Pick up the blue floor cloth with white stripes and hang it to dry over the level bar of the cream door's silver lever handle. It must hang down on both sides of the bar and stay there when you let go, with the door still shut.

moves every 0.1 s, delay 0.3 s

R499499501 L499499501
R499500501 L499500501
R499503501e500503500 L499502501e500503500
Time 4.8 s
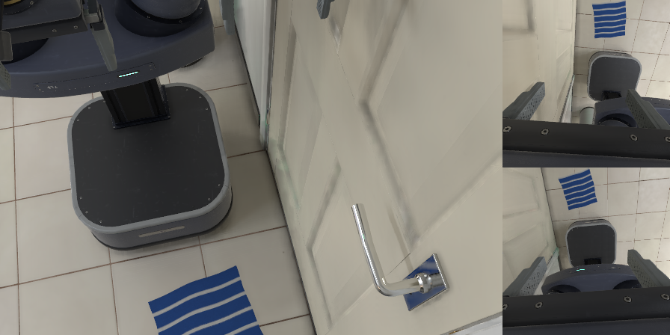C565 R443622338500600500402500478110e374562374 L507627361500600500402500478110e497562439

R499506501e500507500 L499506501e500507500
R499510501e500511500 L499510501e500511501
R499513501e500514500 L499513501e500514501
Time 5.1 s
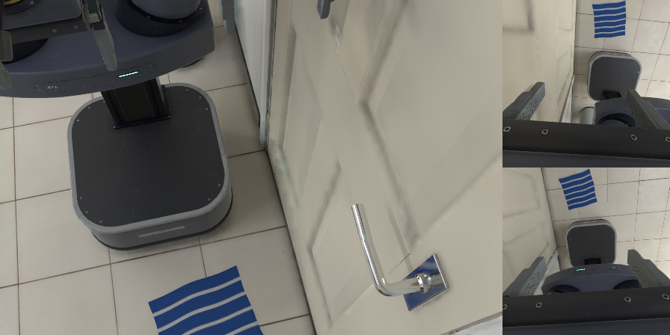C565 R443622338500600500402500478110e374562374 L507627361500600500402500478110e497562438

R499516501e500517500 L499516501e500517501
R499519501e500520500 L499519501e500520501
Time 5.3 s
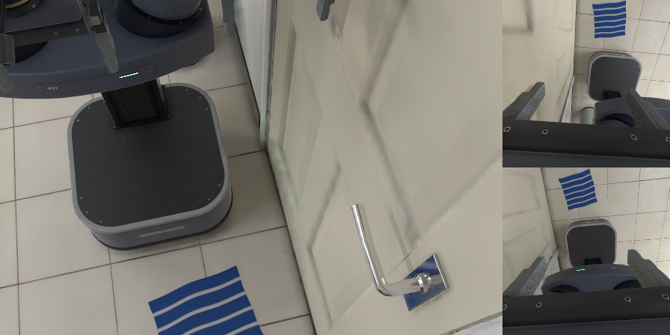C565 R443623338500600500402500478110e374563374 L507628361500600500402500478110e497563438

R499522501e500521500 L499522501e500521500
R499525501e499522500 L499525501e500521500
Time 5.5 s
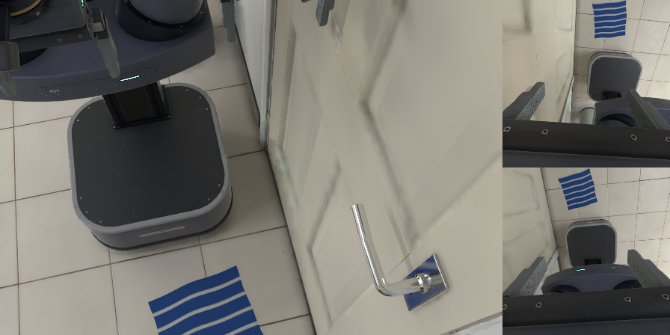C565 R443626338500600500402500478110e374566374 L507631361500600500402500478110e497566438

R499526501e499522500 L499525501e500522500
R499523501e499522500 L499523501e500522500
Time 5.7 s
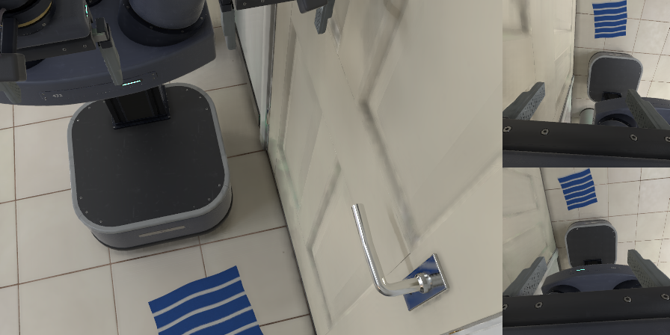C565 R443630338500600500402500478110e374570374 L507635361500600500402500478110e497570438

R499521502e500522501 L499521502e500522501
R499521501e500522500 L499521502e500522501
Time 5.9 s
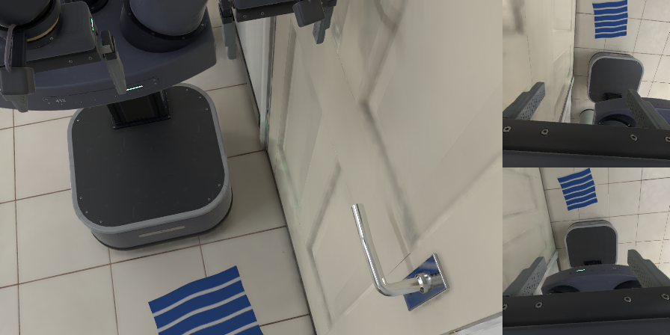C565 R443636338500600500402500478110e374574374 L507640361500600500402500478110e497574438

R499521501e500521500 L499520501e500521500
R499520501e500521500 L499520500e500521500
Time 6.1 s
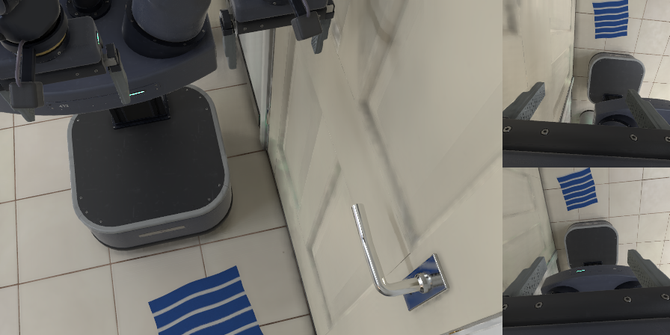C565 R443641338500600500402500478110e374579374 L507645361500600500402500478110e497579438

R499520501e500521500 L499520501e500521500
R499520501e499521500 L499520501e500521500
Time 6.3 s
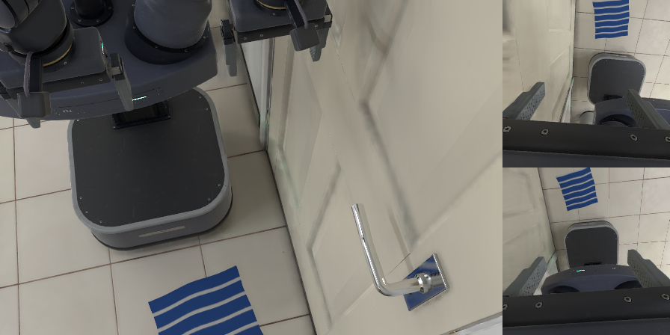C565 R443645338500600500402500478110e374583374 L507650361500600500402500478110e497584438

R499519501e499521500 L499519501e500521500
R499521501e500522500 L499521501e500522500
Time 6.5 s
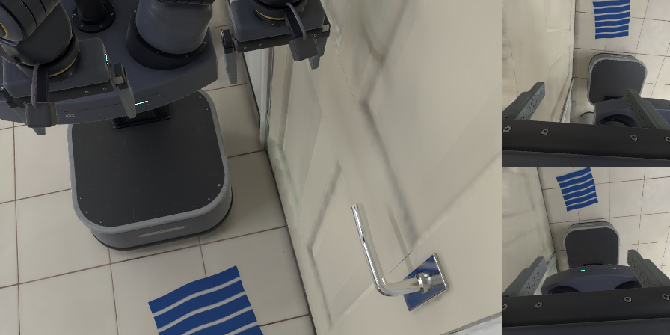C565 R443650338500600500402500478110e374588374 L507654361500600500402500478110e497588438

R499520501e500522500 L499520501e500522500
R499522501e500521500 L499521501e500521500
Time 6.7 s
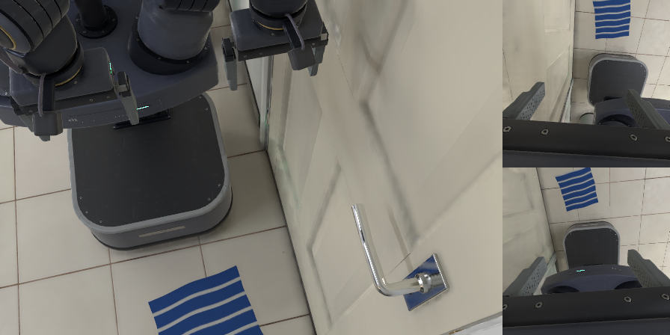C565 R443654338500600500402500478110e374592374 L507659361500600500402500478110e497592438

R499521501e500521500 L499521501e500521500
R499521501e500521500 L499521501e500521500
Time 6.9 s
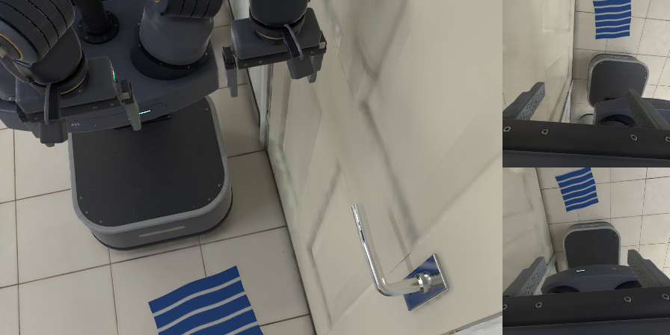C565 R443657338500600500402500478110e374597374 L507662361500600500402500478110e497597438

R499520501e500521500 L499520501e500521500
R499520501e500521500 L499520501e500521500
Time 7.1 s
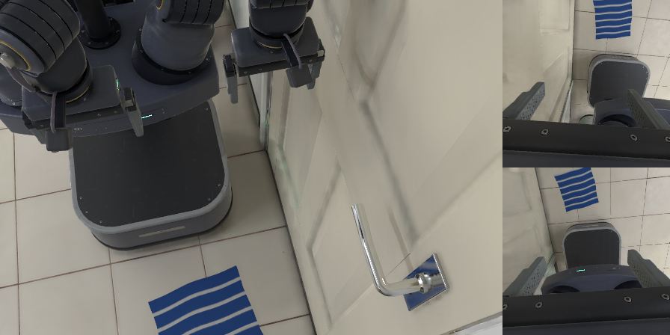C565 R443663338500600500402500478110e374601374 L507667361500600500402500478110e497601438

R499520501e500521500 L499520501e500521500
R499520501e500521500 L499520501e500521500
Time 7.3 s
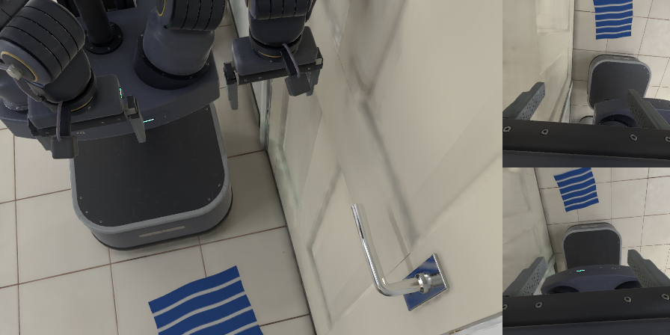C565 R443667338500600500402500478110e374605374 L507672361500600500402500478110e497606438

R499520501e500521500 L499520501e500521500
R499520501e500521500 L499519501e500521500
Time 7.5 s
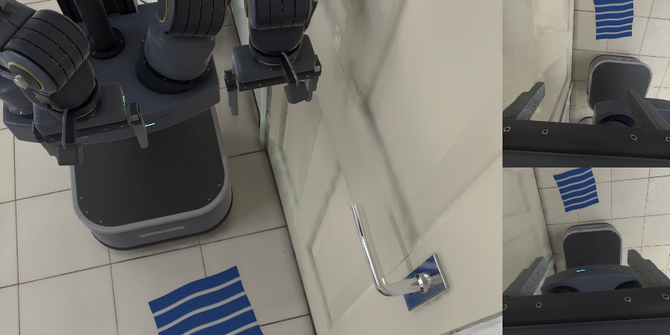C565 R443672338500600500402500478110e374610374 L507676361500600500402500478110e497610438

R499520501e500521500 L499519501e500521500
R499520501e500521500 L499519501e500521500
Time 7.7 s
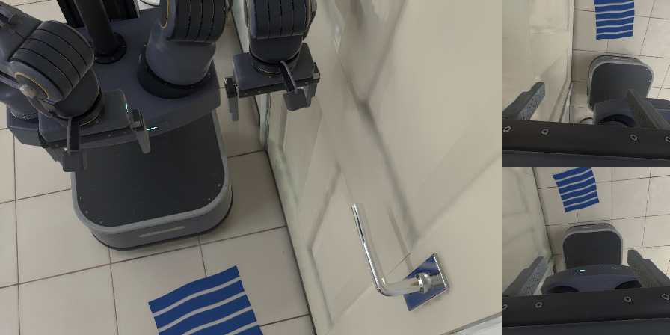C565 R443676338500600500402500478110e374614374 L507681361500600500402500478110e497614438

R499519500e500521500 L499519501e500521500
R499520500e500521500 L500521501e500521500
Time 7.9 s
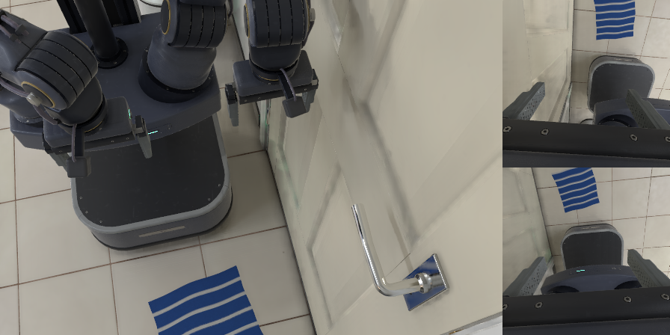C565 R443680338500600500402500478110e374618374 L507685361500600500402500478110e497619438

R499520501e500521500 L500521500e500521500
R499522501e500521500 L499521501e500521500
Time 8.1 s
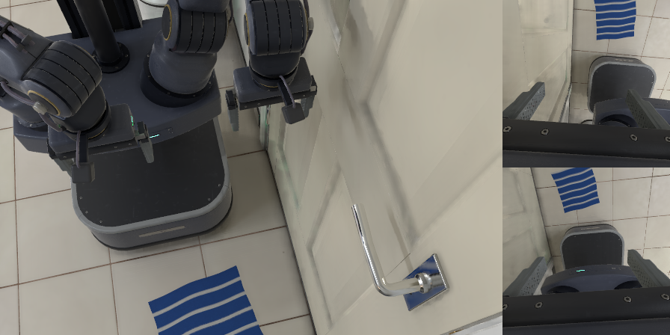C565 R443685338500600500402500478110e374623374 L507689361500600500402500478110e497623438

R499520501e500521500 L499519501e500521500
R499520501e500521500 L499520501e500521500
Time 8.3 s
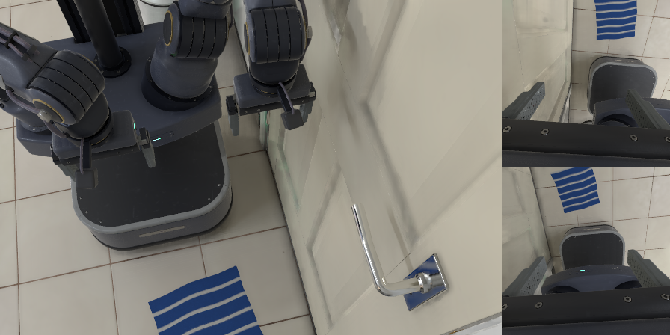C565 R443689338500600500402500478110e374627374 L507693361500600500402500478110e497627438

R500519501e500521500 L499519500e500521500
R500521501e500521500 L499521501e500521500
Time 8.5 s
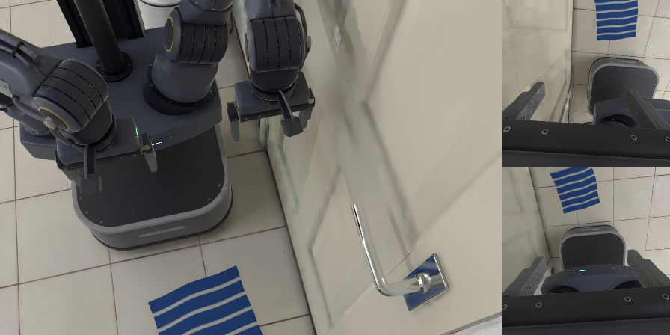C565 R443693338500600500402500478110e374631374 L507698361500600500402500478110e497632438

R499521501e500521500 L499520501e500521500
R499521501e500521500 L499521501e500521500
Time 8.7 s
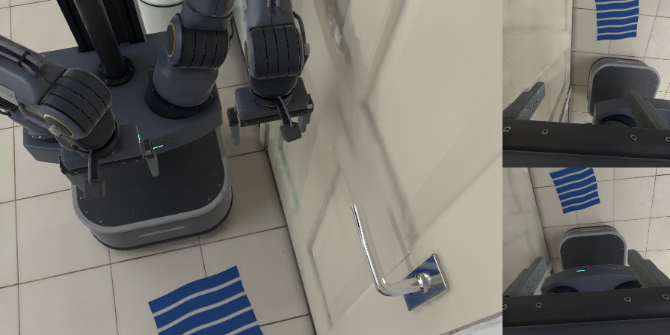C565 R443698338500600500402500478110e374636374 L507702361500600500402500478110e497636438

R499519501e500521500 L500519501e500521500
R499520501e500522500 L500520501e500522500
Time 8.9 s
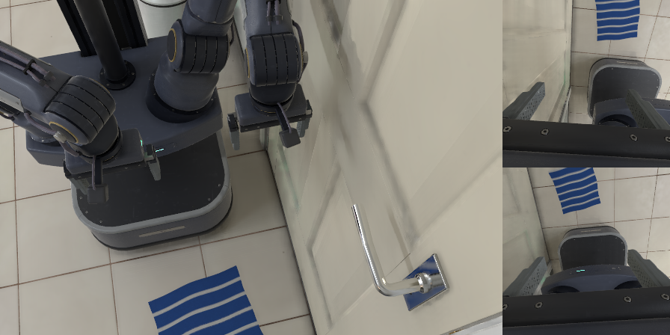C565 R443701338500600500402500478110e374640374 L507705361500600500402500478110e497640438

R499521501e500522500 L499521501e500522500
R499522500e500522500 L499522501e500522500
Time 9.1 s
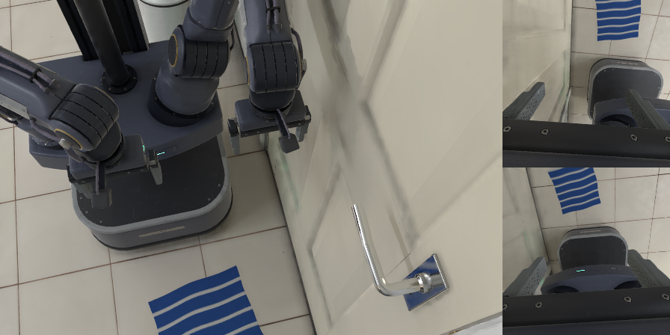C565 R443706338500600500402500478110e374644374 L507711361500600500402500478110e497645438

R500520500e500522500 L499520501e500522500
R500517501e500522501 L499516500e500522500
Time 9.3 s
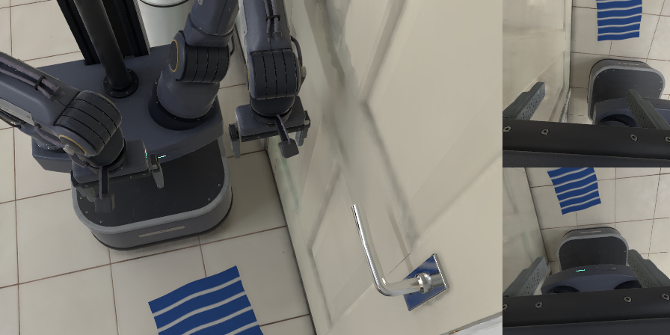C565 R443711338500600500402500478110e374649374 L507715361500600500402500478110e497649438

R499513501e500519501 L499512500e500519500
R499509501e500513501 L500509501e500513500
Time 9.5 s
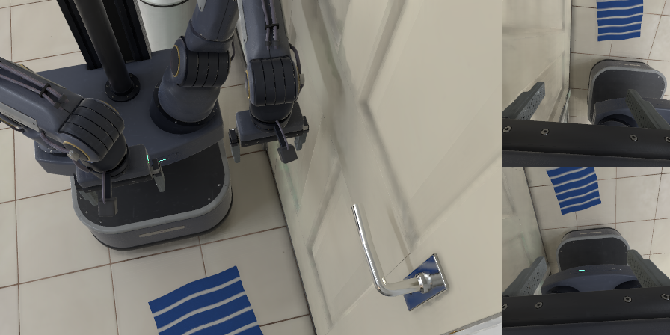C565 R443715338500600500402500478110e374653374 L507720361500600500402500478110e497654438

R500505501e500507500 L500506501e500507500
R500503501
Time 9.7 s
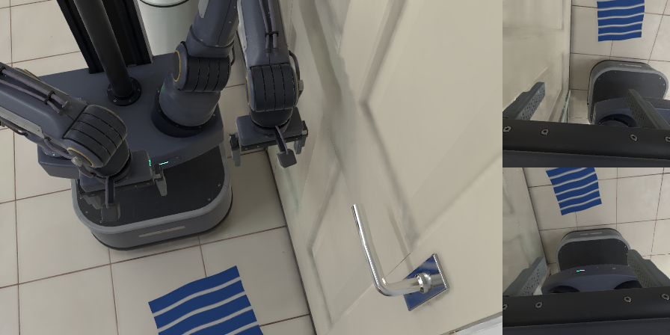C565 R443719338500600500402500478110e374658374 L507724361500600500402500478110e497658438

hold
R499500500
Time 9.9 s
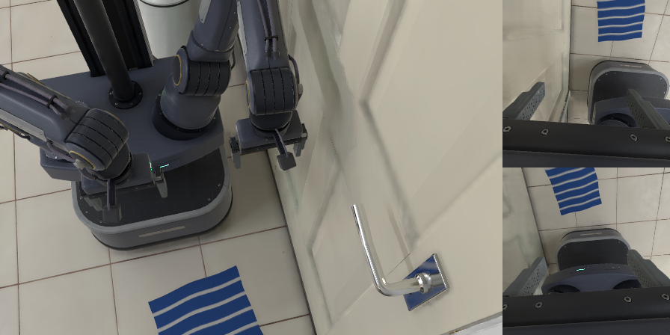C565 R443721338500600500402500478110e374661374 L507726361500600500402500478110e497661439

hold
hold
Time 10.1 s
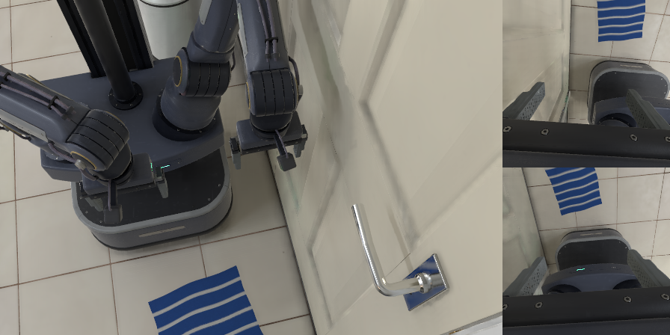C565 R443722338500600500402500478110e374662374 L507726361500600500402500478110e497662439

R490500499 L495510497500503500494
R480500497 L491522493500506500483
R469500494 L485536488500509500500
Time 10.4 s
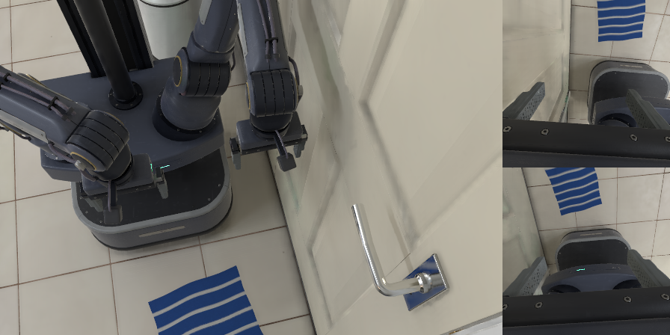C565 R443722338500600500402500478110e374662374 L507726361500600500402500478110e497662439

R463499493 L482545485499512500472
R459499492 L480550484499514500500
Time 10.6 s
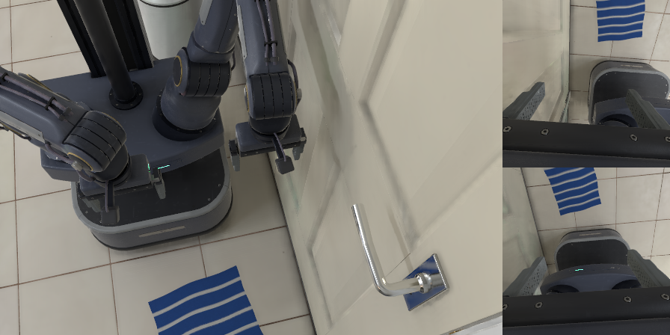C565 R441722337500600500402500478110e373662374 L506729360500600500402500481110e497662438

R458499492 L480552484499514500470
R458500492 L480552483500514500500
